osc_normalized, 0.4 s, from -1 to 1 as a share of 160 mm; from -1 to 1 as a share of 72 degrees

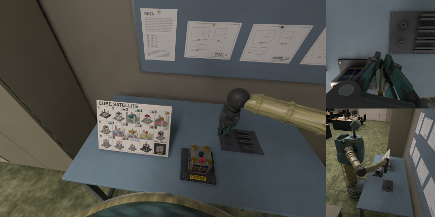R 662 -144 154, 1 0 -100, -13 -99 0, 11. Base. Camera 129 24 752, 70 22 -68, 30 -95 0

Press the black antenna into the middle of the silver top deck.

[-0.484, 0.289, 0.124, 0.000, -0.001, 0.128, 1.00, 0.000, 0.000, 0.000]
